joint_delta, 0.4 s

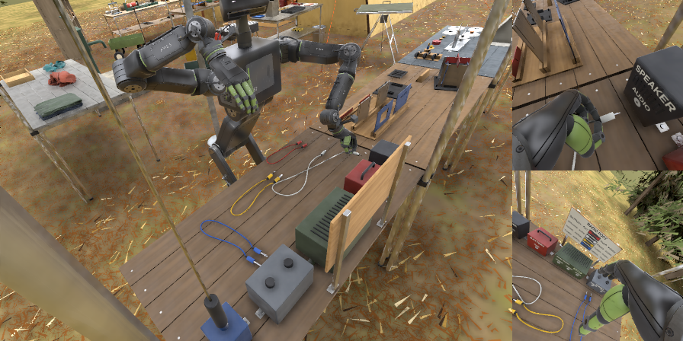R joints 17 113 22 120 110 -80 37, 345 -337 468, 0 0 -100, 100 0 0, 96, tips 15 -12 123, 21 106 124, 4 106 125, -13 107 122, -28 104 102. L joints 89 21 -126 99 57 -77 -168, 500 144 39, 43 -24 -87, -2 -97 26, 0, tips 18 -37 106, 19 -54 108, 7 -45 63, -10 -43 56, -22 -42 51. Torso joints 442. Base. Camera 924 -809 827, -58 49 -65, 71 69 -11

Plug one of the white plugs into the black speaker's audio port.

R499502501498502500499500 L502493498450518527460500t500495498i500505497m500500501r500500500l501500500 T499 B500500500
